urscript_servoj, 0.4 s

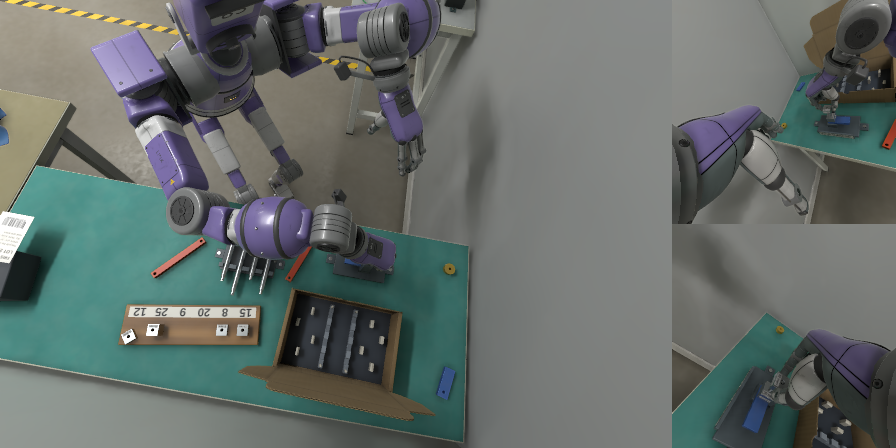R joints 121 11 -62 64 71 -75 3, 672 38 109, 0 0 -100, 71 70 0, 10, tips 15 29 124, 15 63 125, 7 45 64, -10 43 56. L joints 149 50 -73 112 83 -98 59, 517 169 248, 0 0 -100, -100 0 0, 96, tips 15 12 123, 21 -106 124, 4 -106 125, -13 -107 122. Torso joints 253. Base. Camera 726 -160 801, -23 24 -94, 57 82 7
servoj([2.1198, 0.2001, -1.0755, 1.1218, 1.2315, -1.3066, 0.0564]) # right
rq_move(227) # right
set_thumb([0.015, 0.029, 0.124]) # right
set_index([0.015, 0.063, 0.125]) # right
set_middle([0.007, 0.045, 0.064]) # right
set_ring([-0.010, 0.043, 0.056]) # right
servoj([2.5974, 0.8788, -1.2808, 1.9472, 1.4466, -1.7110, 1.0359]) # left
rq_move(0) # left
set_thumb([0.015, 0.012, 0.123]) # left
set_index([0.021, -0.106, 0.124]) # left
set_middle([0.004, -0.106, 0.125]) # left
set_ring([-0.013, -0.107, 0.122]) # left
set_torso([0.253])
set_base([0.000, 0.000, 0.0000])

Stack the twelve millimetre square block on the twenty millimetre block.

servoj([2.0681, 0.2129, -1.0864, 1.1480, 1.2043, -1.2703, 0.0610]) # right
rq_move(255) # right
set_thumb([0.017, 0.047, 0.118]) # right
set_index([0.018, 0.045, 0.119]) # right
set_base([0.000, 0.000, 0.0001])
